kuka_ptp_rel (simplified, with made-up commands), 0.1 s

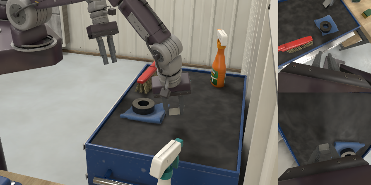R joints 54 62 75 30 49 43, 413 -506 72, 30 23 -93, -85 50 -15, 35. L joints -39 38 113 60 21 -102, 344 -147 132, 3 -42 -91, -100 -8 0, 25. Torso joints 861. Camera -131 -1294 626, 41 79 -46, 89 -47 0

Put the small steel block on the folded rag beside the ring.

R: PTP_REL {A1 1.37, A2 0.48, A3 1.12, A4 3.47, A5 1.75, A6 -1.74}
R: GRIP(24.5)
